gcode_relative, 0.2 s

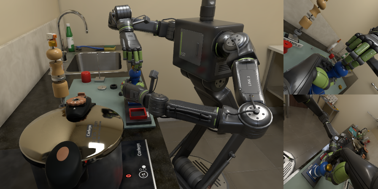R 388 5 196, 0 -2 -100, 9 100 -2, 31, tips 15 24 124, 24 70 125, 7 70 125, -10 41 66, -21 39 59. L 396 15 129, -51 -85 -8, -86 52 -1, 25, tips 15 -26 124, 21 -66 125, 4 -66 125, -13 -69 122, -28 -83 110. Base. Camera 747 791 487, -40 -80 -44, -89 45 0

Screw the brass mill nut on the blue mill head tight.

T1 G91 G1 X-0.3 Y0.0 Z0.5 A0.1 B0.7 C23.0 S30.6
T2 G91 G1 X0.0 Y0.0 Z0.0 A0.0 B0.0 C0.0 S10.2
